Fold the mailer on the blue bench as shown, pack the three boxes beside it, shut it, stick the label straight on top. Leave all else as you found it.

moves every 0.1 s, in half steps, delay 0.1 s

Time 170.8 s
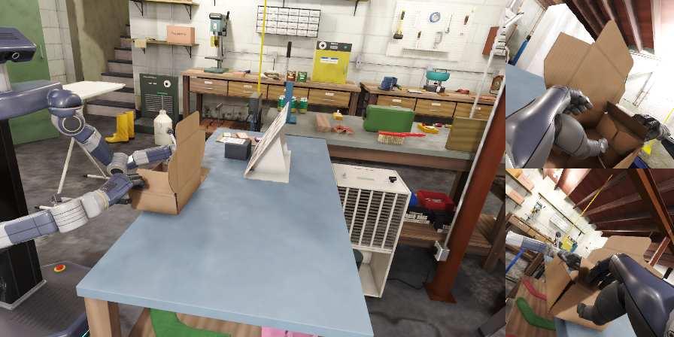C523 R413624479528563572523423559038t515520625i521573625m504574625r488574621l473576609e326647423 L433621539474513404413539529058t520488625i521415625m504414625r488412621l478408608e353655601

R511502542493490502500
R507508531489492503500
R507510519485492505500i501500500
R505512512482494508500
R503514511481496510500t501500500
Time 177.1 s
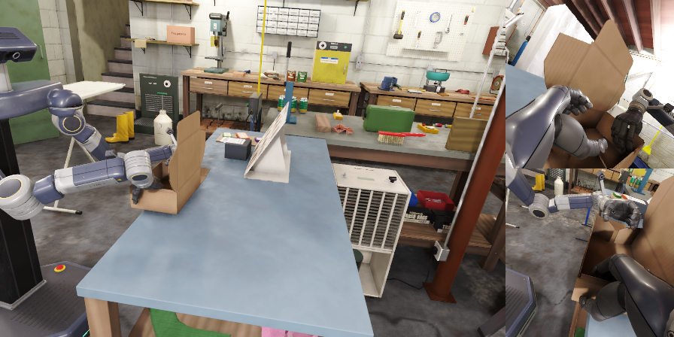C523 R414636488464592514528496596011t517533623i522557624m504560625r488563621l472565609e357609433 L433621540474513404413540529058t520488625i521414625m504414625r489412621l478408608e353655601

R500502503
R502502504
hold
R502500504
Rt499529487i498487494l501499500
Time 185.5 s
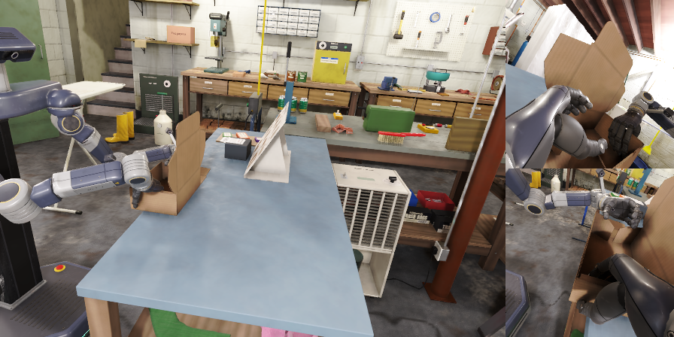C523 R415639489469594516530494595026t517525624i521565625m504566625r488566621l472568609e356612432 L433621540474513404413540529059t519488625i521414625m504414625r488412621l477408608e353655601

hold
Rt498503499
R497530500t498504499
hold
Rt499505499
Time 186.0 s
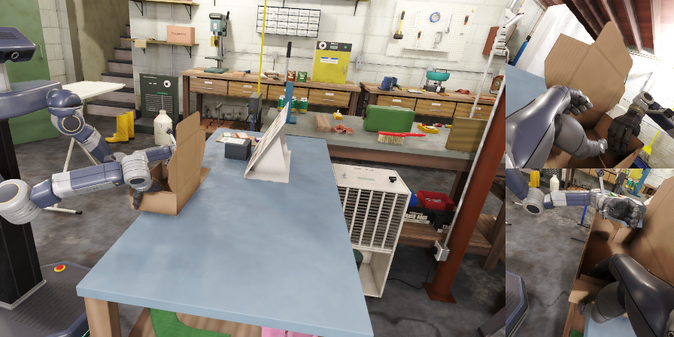C523 R415639490470594516530494595029t515524625i521567625m504567625r488568621l472570609e356612432 L433621540474513404413540529059t519488625i521414625m504414625r488412621l477408608e353655601

hold
hold
R497522500t500508499i500498500m500499500r500494500l501495500
R497514500t502519495i500492498m500496499
R497502500t503530490i499487496m500493498
R496490502t503531489i499487496r500496499
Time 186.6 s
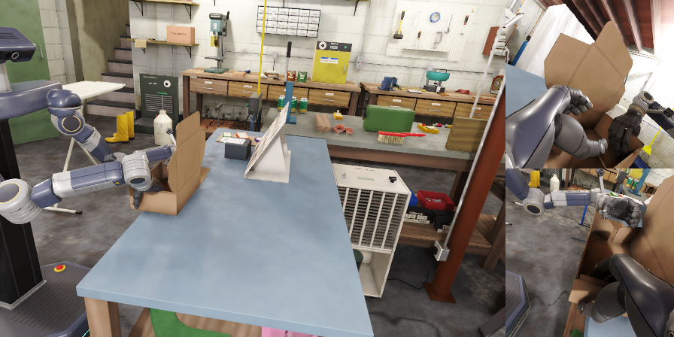C523 R415639489469594515530494595023t515526625i521562624m504565625r488564622l472566609e356612432 L433621539474513404413540529059t519488625i521414625m504414625r488412621l477408608e353655600

R497486503500500503500t503528490m500495499r500496499l500497500
R496484504498498490500t504522493i500497500m500498500l500497500e497492489
R496488504495498482500t503516495i500501501m500500501r500499500e490494481
R499494504494498476500t501510497i500504502m500502501e486500477
R499498507494496471500t499505499i500505502m500503501
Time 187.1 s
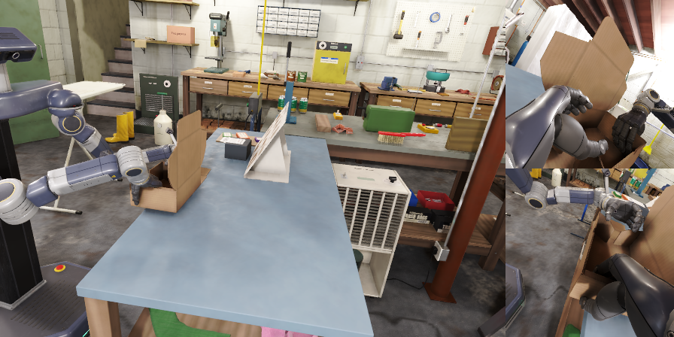C523 R415636489478597510527496596010t516533624i520556623m504560624r488560621l472562609e355610430 L433621540474514404413540529060t520490625i521414625m504414625r488412621l478408608e353655601

R499500507493496469500t499502500i501505501m500503501
R497500506493496475500t500502500m500503501
R499498504495496482500t500502499i500503500r500500501
R499498501497498489500t500502499
R499500501t499502499i500502501r500499500
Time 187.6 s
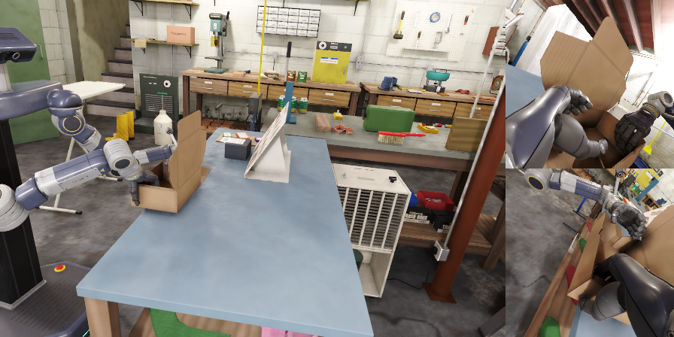C523 R415636489500600504523496597019t516529625i521562624m504564625r487562622l472562609e351612424 L433621540474514404413540529060t520489625i521414625m504414625r488412621l478408608e353655601

Rm500501500r500498499
Rt499502499
Rt499505499i500499500r500498499
R499500499500500497500t501516496i500493498m500497499r500497499
R499500499498500493500t502528490i499487496m500493498r501495498
R499500499498500487500t504535484i499484493m500491496r501494498
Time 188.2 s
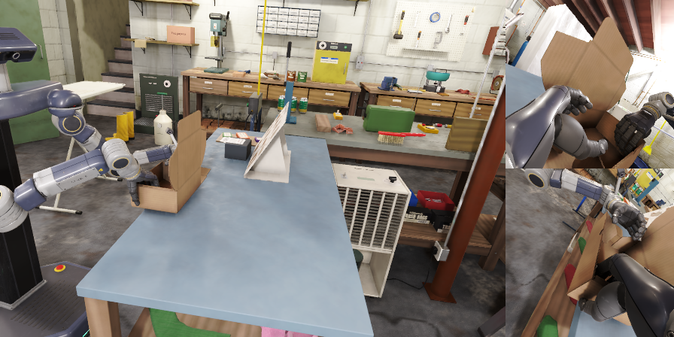C523 R415636489502600503523497597016t516531624i521560624m504563625r487562622l472562609e351613424 L433621540474514404413540529060t520489625i521414625m504414625r488412621l478408608e353655601

R499500501499500486500t503532485i499488495
R497500503498500487500t502529486i500488495m500494498l500497500
R497498503496500486500t502527487m500495499r500496499
R499498501496500486500r500495498
R499500501498500487500i499487495r500494498l501497499
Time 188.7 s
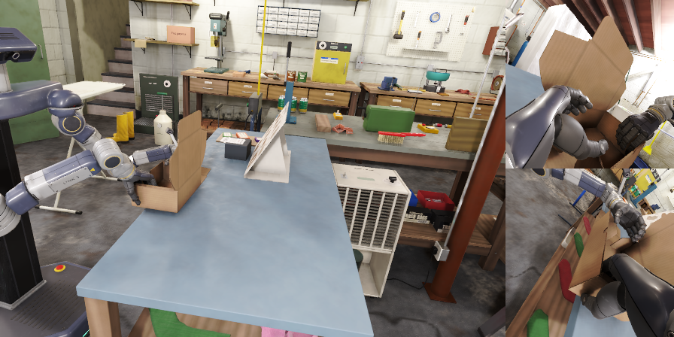C523 R415637488514599500523497597004t517538622i521556623m504558624r488560622l472561609e348615420 L433621540474514404413540529060t520490625i521414625m504414625r488412621l477407607e353655601

R499498499500500492500
R500496497m501494497
R498492496r501493497
R498492496
R498494493e497494495
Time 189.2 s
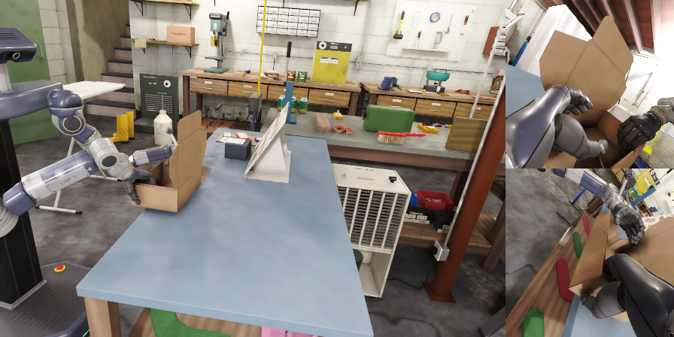C523 R415636488518598500522496598004t517539622i521557623m505558624r487560622l472561609e347615419 L433621540474514404413540529060t520489625i521414625m504414625r488412621l478407607e353655601

R500498494e495494493
R500502497
R500506500500502497500
hold
R501502501
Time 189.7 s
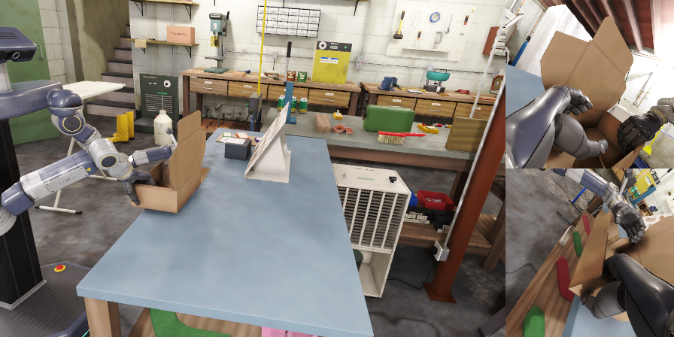C523 R415637487518598499522497597004t517538622i521556623m505558624r488559622l472561609e346615419 L433621539474514404413540529059t520489625i521414625m504414625r488412621l478407608e353655600

R501502501t501526488l502498499
hold
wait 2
R500500500t500522490i499490496l501500500
R500502500t499520492i499492497m499495498r501494497
R501504501t499517493i499493497m499496498
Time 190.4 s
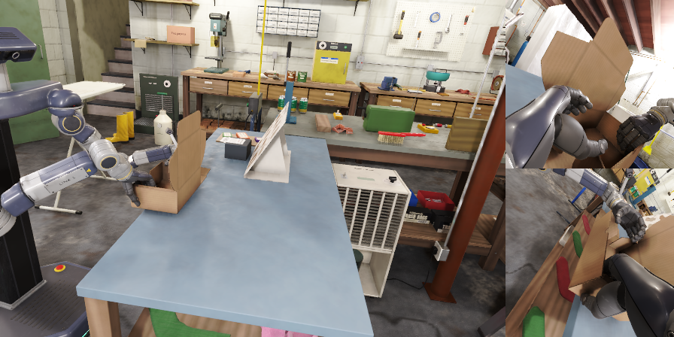C523 R415637487518598499522496597004t517538623i521556623m505558624r488559622l473561609e346615419 L433621539474514404413540529059t520489625i521414625m504414625r488412621l478407608e353655600

R501504501t499516494i499494498
Rt499515494r500495498l499500500
R499500501i500495498m501497498
Rt499514494
Rt499513495
L499512499
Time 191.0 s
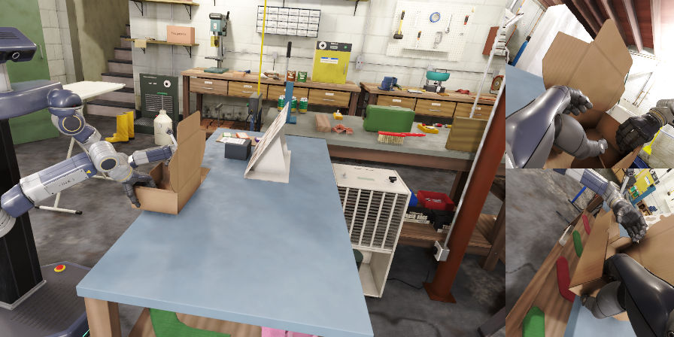C523 R415638487518598499523496597005t516538623i521557623m504559624r487559622l473562609e346616419 L433621539474514404413540529059t519488625i521414625m504414625r488412621l478408608e353655600

R499502501t499514495m500495498 L499504499
R499504501i499495499 L499494499501502501500
L496476496503502497500
R499500501 L494458492508506494500
L491452484513510488500t500501500
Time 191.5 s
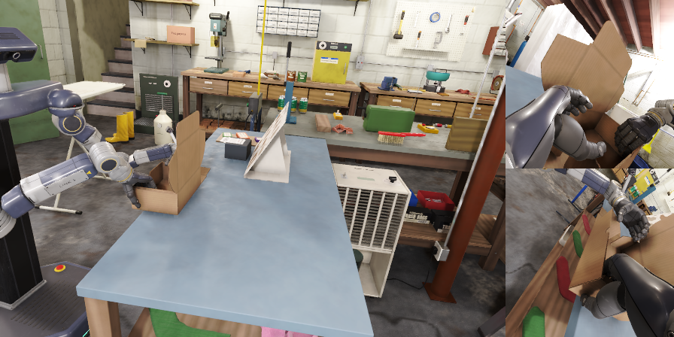C523 R415639487518598500522496597005t516537623i521556624m504558624r487559621l473562609e346616419 L433619539474515405414541530062t515491625i521414625m504414625r488413622l474410609e354654601

Ri500494498 L487454478519514482500t500501500
R499500499 L486458474523516480500
Rt499514495 L484458470524516479500
L484460467523516480500e545446513
L487462464521516479500e544444510
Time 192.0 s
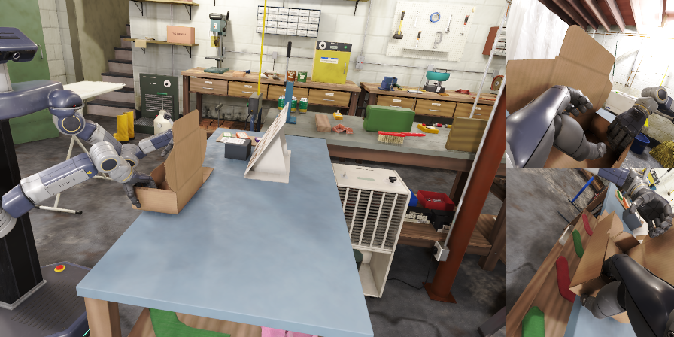C523 R415639488519598499523497597005t516537623i521557624m504558623r487558621l473562609e346616419 L430608533466537414426546549063t515492625i521414625m504414625r488413622l473411609e365643605

L486464461521516479500
L486464455524516479500
L490466454524516479500
L492468452521516479500
L496470453521516479500
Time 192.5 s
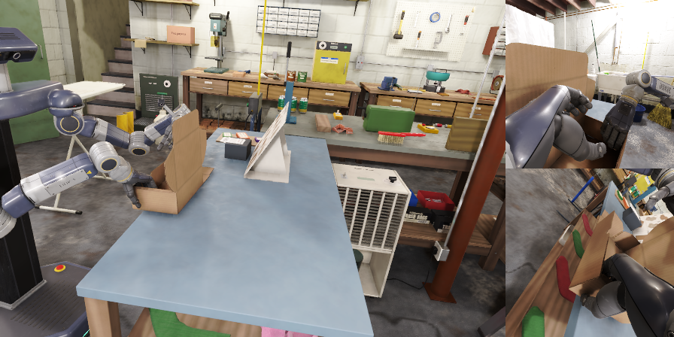C523 R415639488519598499523497597005t516537623i521557624m504558623r487558621l473562609e346616419 L427599523463562431445546570063t515492625i521414625m504414625r488413622l473411609e378627605

L499474456523516480500
L498476460523516480500
L499478465523516477500
L501480466523516477500e525436466
L501484469521516479500e522434466
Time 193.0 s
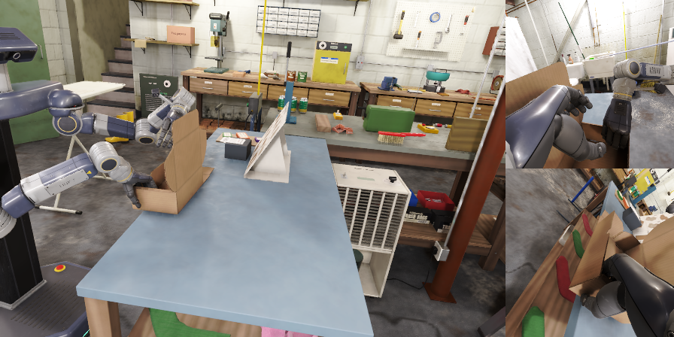C523 R415639488519598499523497597005t516537623i521557624m504558623r487558621l473562609e346616419 L427593512468582452466538586063t515492625i521414625m504414625r488413622l473411609e388609596

L501490472523516480500
L501492472523516480500
L501500472523516477500
L501508472523516477500
L503520473521516479500
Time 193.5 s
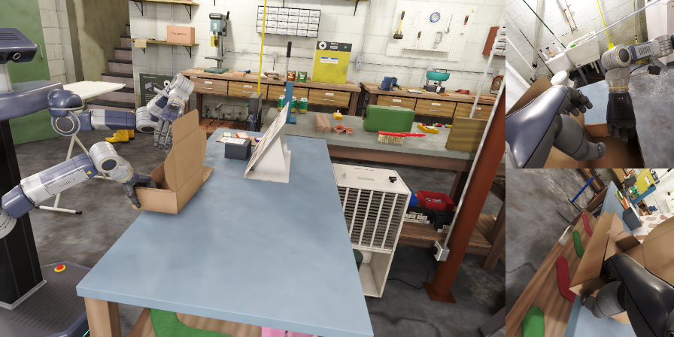C523 R415639487519598499523497597005t516538623i521557624m504558623r487558621l473562609e346616419 L428591505481595476487522597063t515492625i521414625m504414625r488413622l473411609e393593586

L504534471521516479500
L505556470520514480500
L505576470517512483500e503518479
L506588476512508489500e504530487
L503586481507504493500e504540493
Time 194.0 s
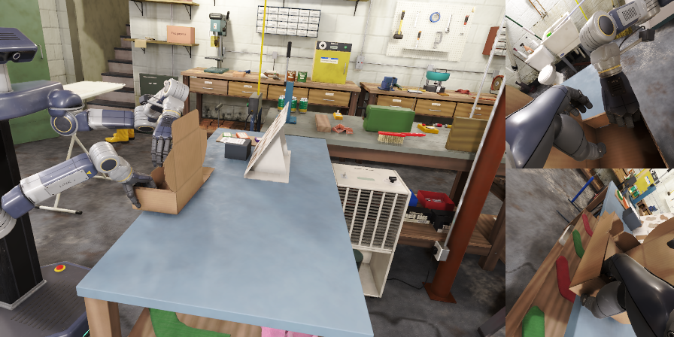C523 R415639487519598499523496597005t516538623i521557624m504558623r487558621l473562609e346616419 L431604497497600497503503600063t515492625i521414625m504414625r488413622l473411609e394591577

L502564489e500534500
Rt498513496m500495498r501495498 L501538496501500499500
L499516499
L497504500
hold
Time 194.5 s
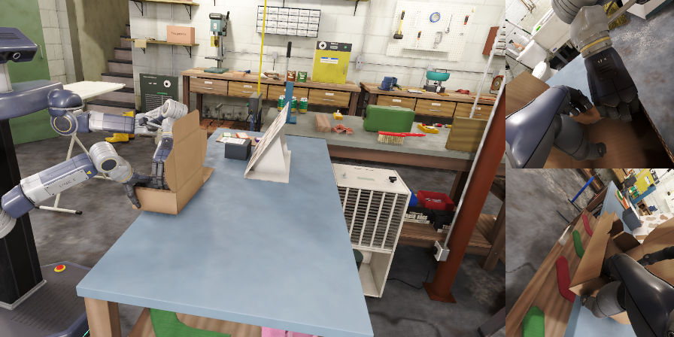C523 R415639487519598499523496597005t516537623i521557624m504558624r488558621l473562609e346616419 L432619494500600501505499600063t515492625i521414625m504414625r488413622l473411609e395598577

Rt498514495i500493498m500494497
hold
hold
hold
L497498503
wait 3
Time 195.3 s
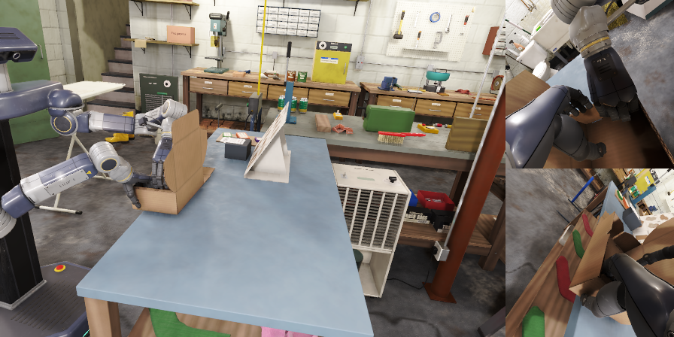C523 R415639487518598499523497597005t516537624i521556624m504557623r488558621l473562609e346616419 L432619495500600501505499600063t515492625i521414625m504414625r488413622l473411609e394598577

L500502497500508500500
L503504494500514500500
L503508494500512500500
L501512499500508500500
L499518501
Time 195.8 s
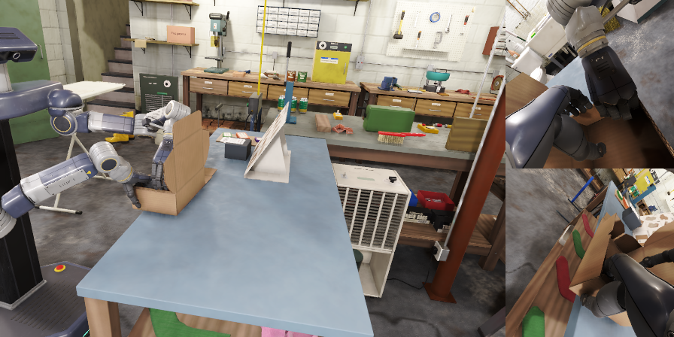C523 R415639487518598499523496597005t516537624i521556624m504557623r488557621l473562609e346616419 L433620494500600500513500599063t515492625i520414625m504414625r488413622l473411609e395598574

L497522500i501499500
L497524500m500499501
L496526502
Li503499501m500498501
hold
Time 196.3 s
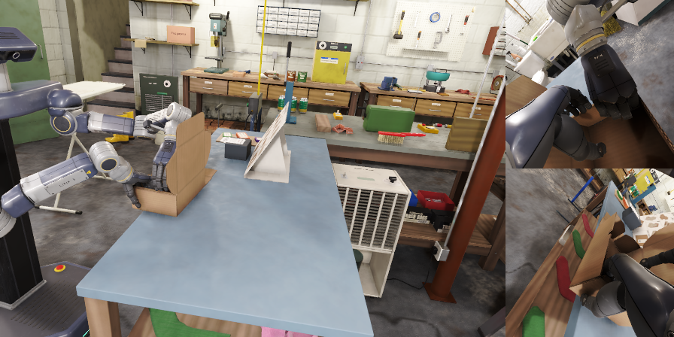C523 R415639487518598499523497597005t516537624i521556624m504557623r488557621l473562609e346616419 L433621494500600497514503599062t515492625i520414625m504415625r488413622l473411609e395600575

hold
Lm500496502
Rt498513496i499494498r500497499
Rt498511497i500495499m501495498 Lm500495502
Rt499510497i500496499
Rt499509497 Li502501501
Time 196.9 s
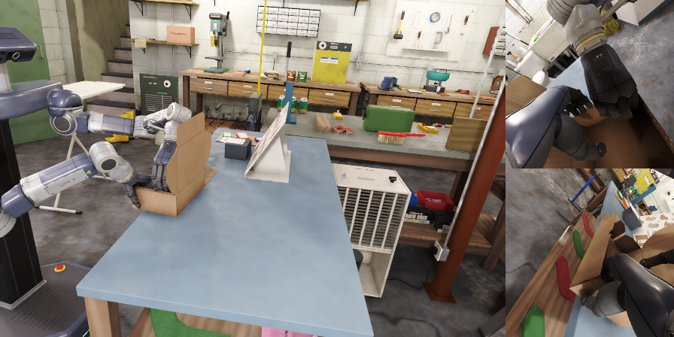C523 R415639487519598499523497597005t516537624i521557625m504557624r488557621l473562609e346616419 L433621494501600497514503599063t515492625i521413625m504415624r488413622l473411609e395600575

Rm500496498 Lm500495503
Rt499508497i500497499 Lm500495503
Rm500497498r500498499 Li502503500m500495502
hold
Lm500494502
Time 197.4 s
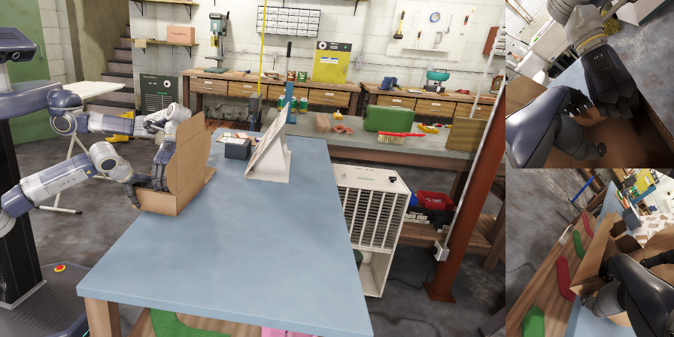C523 R415639487519598499523497597005t516537624i521557625m504557624r488557621l473562609e346616419 L433621494501600497514503599063t515492625i522412626m504415625r488413622l473411609e395600575

Li501503500m500494502
Rt499508498m500497499 Lm500493502
L496524502i500504500
L496526502
L497528503m500492502
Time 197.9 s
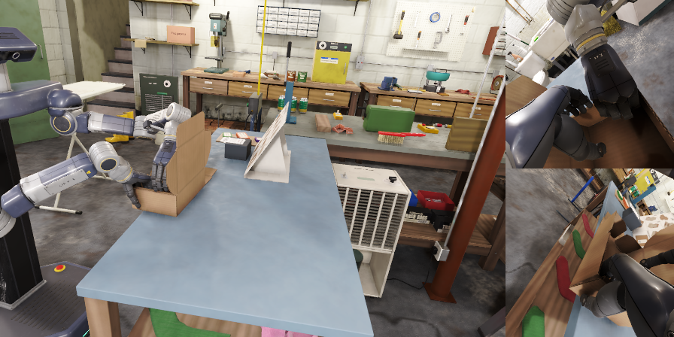C523 R415639487519598499523497597006t516537624i521557625m504557624r487557621l473562609e346616419 L433621493501600497514503599063t515492625i522412625m504415625r488413622l473411609e395601575

L497532503
L497534503i500505500
hold
L499534504i500507500m501492502
L499534504
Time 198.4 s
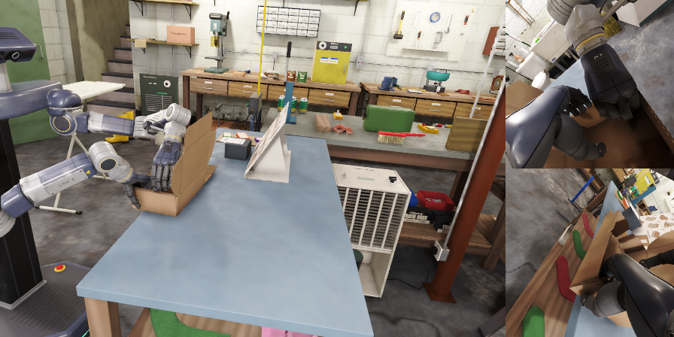C523 R415639487519598499523497597006t516536624i521557625m504557624r487557621l473562609e346616419 L433621493501600495514505599064t515492625i521411625m504414625r488413622l473411609e395601575

hold
Li500509501
hold
L499534504513500501500i500510501
L497534506513498501500i499511500
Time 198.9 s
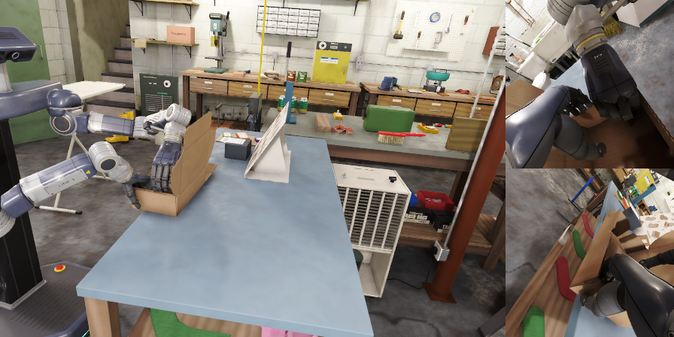C523 R415639487519598499523497597006t516536624i521557625m504557624r487557621l473562609e346616419 L433621493501600495514505599065t515492625i522410625m504413625r488413622l473411609e394602575

L498534509513496501500i499512500
L498534509513492501500
L496534507514492502500i499513500
R500504500 L496536507
L497538506513498501500
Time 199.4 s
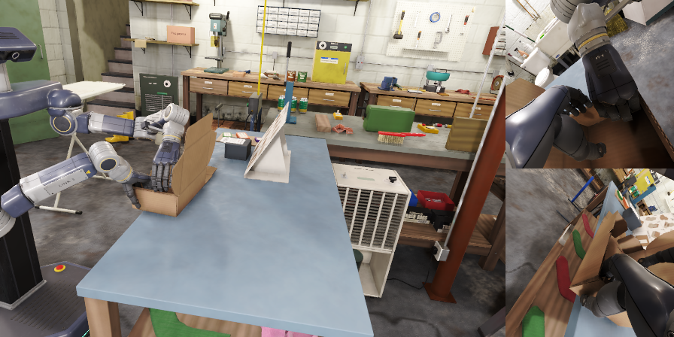C523 R415639487519598499523497597006t516536624i521557625m504557624r487557621l473562609e346616419 L432621494500600495508505600064t515492625i521412625m504414625r488413622l473411609e394602577

R500506500 L497540506i499513500
hold
L499540504i499513500
Rt500508497r500499500 Li499513500m501492501
Li499513500
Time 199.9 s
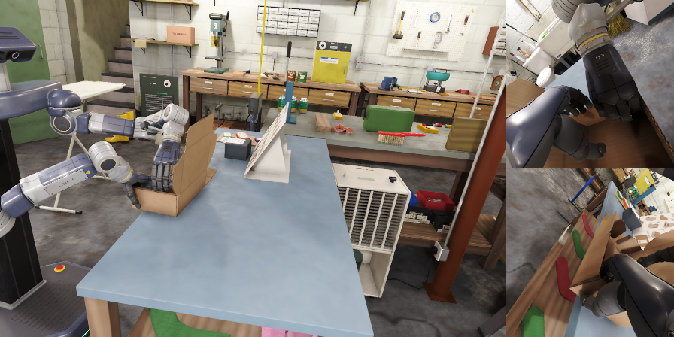C523 R415639488519598499523496597006t515536624i521557625m504557624r487557621l473562609e346616419 L432622494501600494507506600063t515492625i521413625m504415625r488413622l473411609e394603578

hold
Rt500504499i500498499m500499499r500499500 Li499513500
Rt500500501i500499500m500499500r500500499 Li499514500m502491501
Rt500498500i500502500m500501500r500501500l500502500 Lm502490501
Rt500497500i500503500m500503500r500503500l500503500
Rt500497500i500504500m500505500r500504500l500505500
Rt500493500i500506500m500507500r500508500l500506500
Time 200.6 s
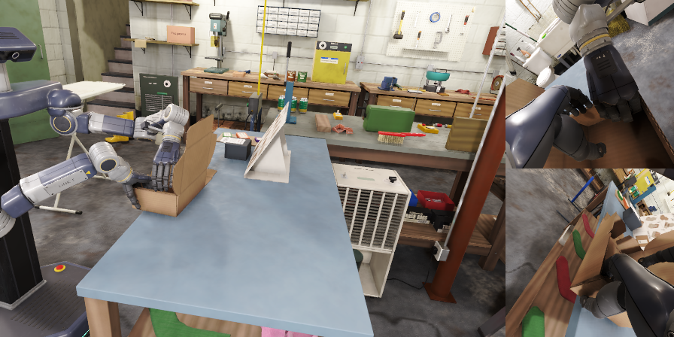C523 R415639488519598499523496597009t515534624i521558625m504558624r487558621l473563609e346617419 L432622494500600493507507600063t515492625i521413625m504415625r488413622l473411609e394603578

Ri500506500m500505501l500504500
Rm500504501r500505501 Li498515501m502489502
Ri500503501 Lm502489501
R501500499
hold
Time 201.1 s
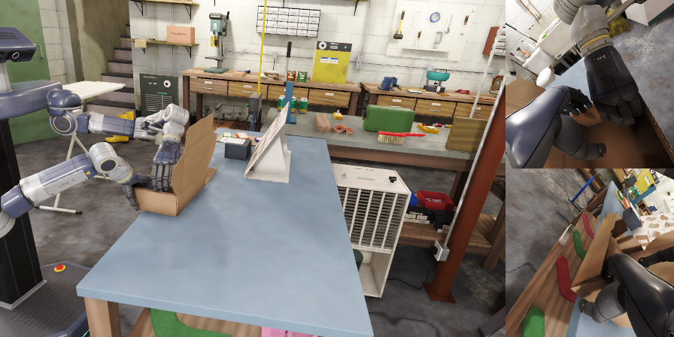C523 R415639488519598499523496597023t515528624i521566625m504566625r487567622l473568609e345617419 L432621494500600493507507600064t515492625i521412626m504414626r488413622l473411609e394603578

R501498499 Li498517500
hold
R500498500 Li498518499
R500498500 Li499519499
Lm502492501
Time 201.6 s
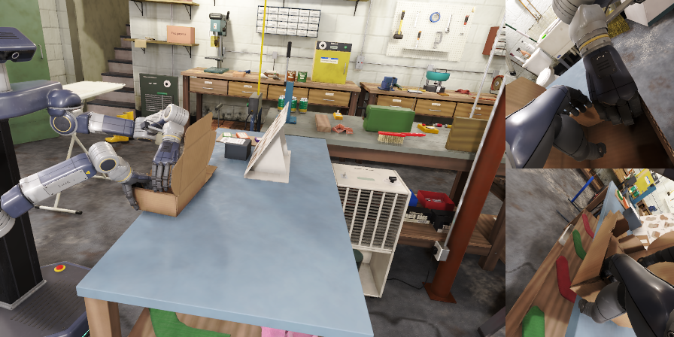C523 R415639487519598499523496597024t515527624i521567626m504566625r487567622l473568609e346617419 L432622494500600493507507600065t515492625i521411626m504413626r488413622l473411609e394603578

Li499519499
R503500500
Li498519499
hold
hold
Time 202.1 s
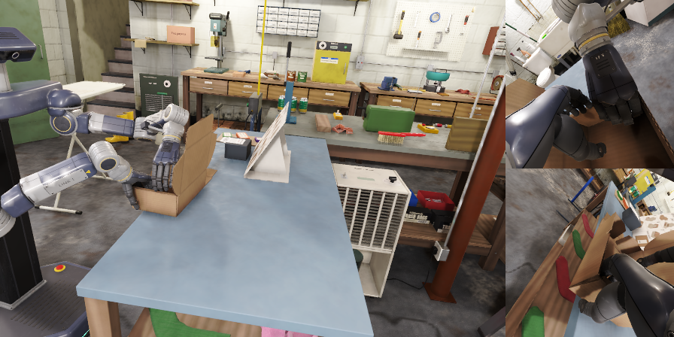C523 R415639488519598499523496597024t515527624i521567626m504566625r487567622l473568609e346616419 L432621494500600493507507600063t515492625i521413625m504415625r488413622l473411609e394603578

hold
Lm502488501
R501502499 Li499518498m502488500
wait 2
Li499518499m502487501
Lm502486501
hold
L500534506m502485501
L500528503516502501500i498518500
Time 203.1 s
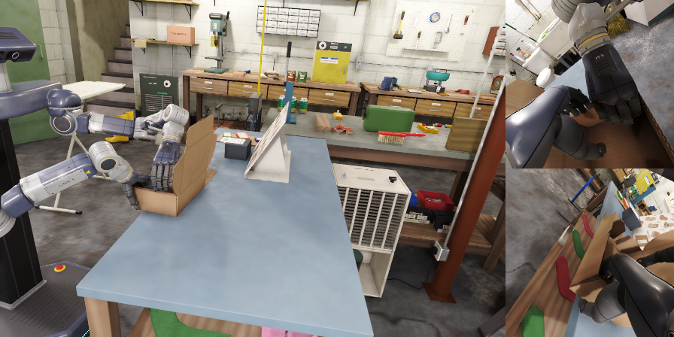C523 R415639487519598499523496597024t515527624i521567626m504566625r487567622l473568609e346616419 L432622494500600494507506600062t515492625i521414625m504416625r488413622l473411609e394603578

L500520503
L501510501514504499500m501484501
L501500501
R499500499 L501492501508502500500e504474487
L500484500i501506500m499504500
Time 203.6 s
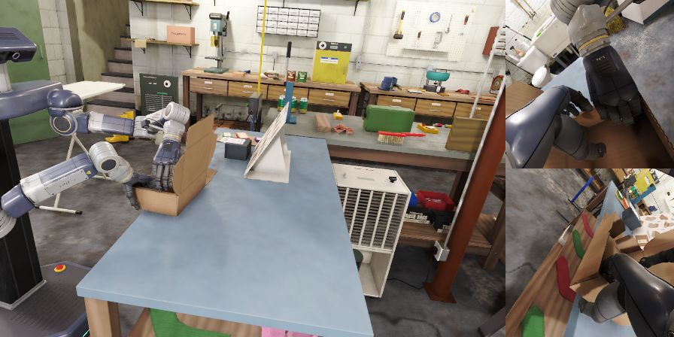C523 R415639487519598499523496597024t515527624i521567626m504566625r487567622l473568609e346616419 L433621494500600498509502600063t515492625i519425625m506404626r488413622l473411609e395601575

L497476500i501491501m498512500
L496484502i502485501m499512500
Li501485500
hold
hold
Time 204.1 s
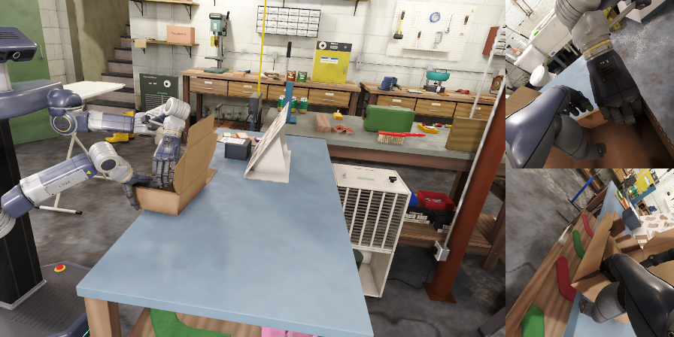C523 R415639487519598499523496597024t515527624i521567626m504566625r487567622l473568609e345616419 L433617494500600500510500600062t515493625i521418626m504412626r488413622l473411609e395597574

R500492506t500496500i500504499m500504500r500504500l500505500 L503498521501492499500t500497500i500504500m500504500r500504500l500504500
R501480511t500487500i500512499m500513500r500511500l500511500 L505496545503482500500t500496500m500505500r500505500l500505500
R501458511500504503500t500479501i500520500m500516501r500518500l499520500 L509496567503472503500i500505500m500505500r500505500l500505500
R502438507502506507500t500474500i500525500m500521501r500524500l500521498 L512496580504466504500t500496500i500503500m500505500r500504500l499503500
R500428503502508510500t500480500i500519500m500520500r500520500l500515497 L510496584504464504500t499500500i500501500m500501500e483500568
